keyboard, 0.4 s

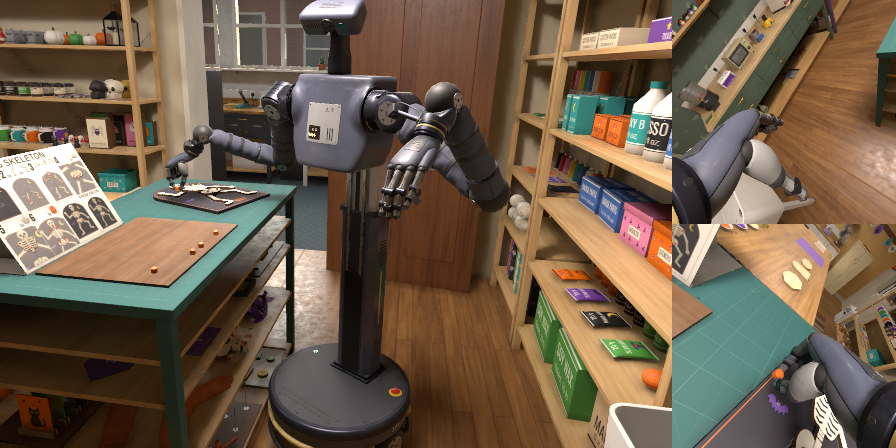R -582 443 1731, 0 100 -1, -99 0 11, 3, tips 15 34 124, 16 59 125, 7 45 63, -10 43 56, -22 42 51. L 136 256 896, 0 100 0, 64 0 77, 96, tips 15 12 123, 21 -106 124, 4 -106 125, -13 -107 122, -28 -104 102. Base. Camera 1382, 1 32 95, 100 -3 0

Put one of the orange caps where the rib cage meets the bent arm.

R> a15 f1 w90 e20 x3
